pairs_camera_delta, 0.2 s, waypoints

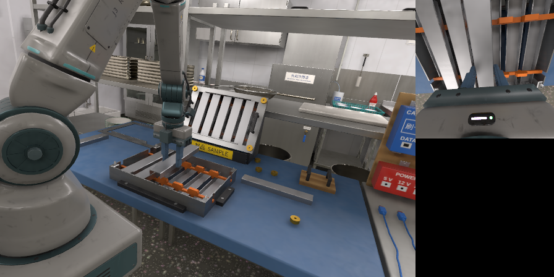R -114 71 743, -8 92 38, 89 24 -39, 40. Base. Camera 1221, 11 -94 -32

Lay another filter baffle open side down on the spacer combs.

position x=-2 y=+15 z=+5 rotation rx=+0.3 ry=+0.0 rz=+0.2 grip=-39 | base forward=+0 left=+0 turn_left=+0.0
